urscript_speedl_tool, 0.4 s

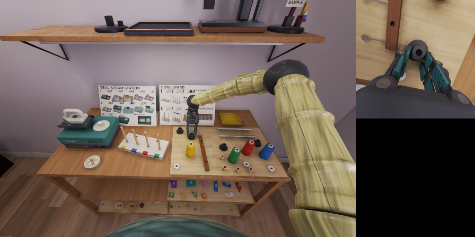R 94 707 656, -1 97 -24, -100 0 6, 33. Base. Camera 742, 0 66 75, 100 0 0

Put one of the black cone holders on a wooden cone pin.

speedl(in_tool([0.054, 0.071, -0.147, -0.05, 0.01, 0.18]), a=5)
rq_move(208)
set_base([0.000, 0.000, 0.000])
